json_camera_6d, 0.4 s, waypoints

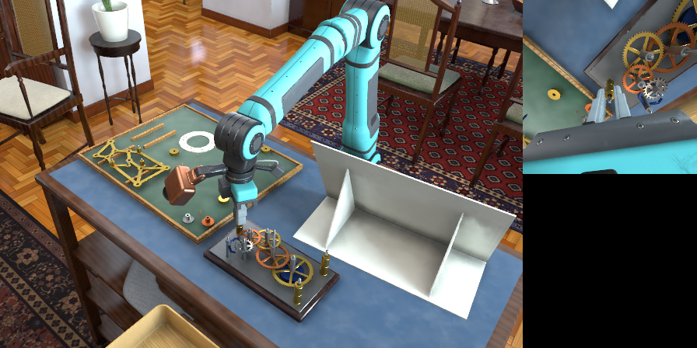R -51 99 1083, -3 79 61, 34 58 -74, 15. Base. Camera 820, 3 -79 -61
{"arm": {"position": [-0.051, 0.099, 1.083], "rotation": [0.939, -0.186, 0.288, 0.342, 0.583, -0.738], "gripper": 0.015}, "base": [0.000, 0.000, 0.000]}

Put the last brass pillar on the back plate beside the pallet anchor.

{"arm": {"position": [-0.052, 0.101, 1.085], "rotation": [0.942, -0.182, 0.281, 0.333, 0.583, -0.741], "gripper": 0.030}, "base": [0.000, 0.000, 0.000]}
